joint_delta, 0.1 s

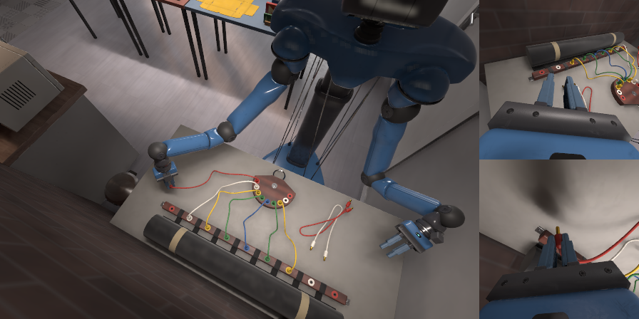R joints 35 44 70 16 -103 -85, 620 -526 97, 29 12 -95, -79 59 -16, 14. L joints 45 17 122 66 -102 139, 514 368 241, 74 -51 -43, -57 -82 -1, 22. Torso joints 611. Base. Camera 774 -72 1080, -38 -20 -90, -44 90 -1

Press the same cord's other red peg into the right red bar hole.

R505528414623575583486 B500500500
